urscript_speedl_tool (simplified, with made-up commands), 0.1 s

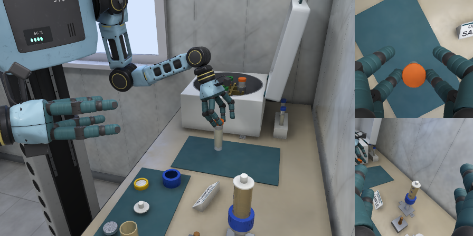R -136 202 426, 91 10 41, 42 -29 -86, 112, tips 19 -66 131, 19 66 131, -19 66 131, -19 -66 131. L 129 437 837, 32 88 -35, -74 0 -67, 46, tips 19 31 131, 19 -31 132, -19 -22 134, -19 23 134. Base. Camera 602, -2 45 89, 100 5 0

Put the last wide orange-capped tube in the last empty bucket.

right: speedl(in_tool([0.000, 0.000, 0.000, 0.00, 0.00, 0.00]), a=5)
right: rq_move(0)
right: set_thumb([0.000, 0.000, 0.000])
right: set_index([0.000, 0.000, 0.000])
right: set_middle([0.000, 0.000, 0.000])
right: set_ring([0.000, 0.000, 0.000])
left: speedl(in_tool([0.014, -0.157, -0.178, 0.23, 0.00, -0.42]), a=5)
left: rq_move(151)
left: set_thumb([0.000, 0.000, 0.000])
left: set_index([0.000, 0.000, 0.000])
left: set_middle([0.000, 0.000, 0.000])
left: set_ring([0.000, 0.000, 0.000])
set_base([0.000, 0.000, 0.00])
